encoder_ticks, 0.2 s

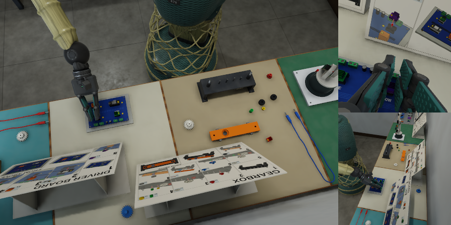R joints 130 35 39 112 46 17 81, 842 -77 65, 66 45 -60, 56 -83 0, 12. Torso joints 416. Base. Camera 1025 302 924, -33 -12 -94, -38 93 1
3529,2447,2492,3320,2571,2244,2966,12,416,0,0,2048

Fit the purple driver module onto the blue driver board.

3513,2449,2497,3319,2562,2249,2968,0,415,0,0,2048
